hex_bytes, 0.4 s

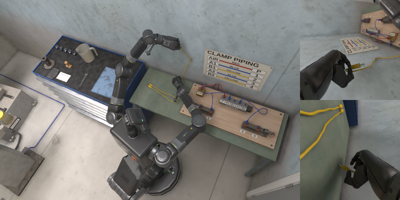R -8 1570 985, 37 71 60, -73 -17 66, 11, tips 18 28 106, 17 66 108, 7 44 74, -10 40 66, -21 39 60. L -2 1117 989, 51 64 57, -74 0 67, 0, tips 17 -39 106, 19 -52 108, 6 -45 62, -10 -43 56, -22 -42 50. Base. Camera 1594, -15 87 46, 99 16 0

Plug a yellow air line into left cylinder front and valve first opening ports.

76F7F58AE82B8437E7E7A8008198008017D2801800800800800800800800800800800800800800800800FFF800800800800800800800800800800800800800800800800800800
